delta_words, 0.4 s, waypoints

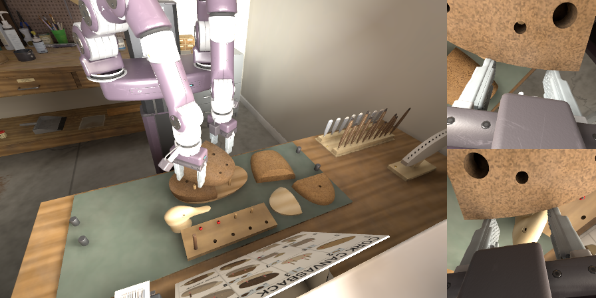R -84 491 423, -2 100 -1, 93 1 -36, 62. L 11 485 579, 2 100 2, -74 0 67, 61. Base. Camera 644, 3 65 76, 100 -4 0

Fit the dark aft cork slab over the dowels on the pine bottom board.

R right 45 down 2 away 6 tipaway 1 ccw 14 tipright 1 close 2 L left 6 away 12 tipnear 1 ccw 14 tipleft 1 close 1 B500500501
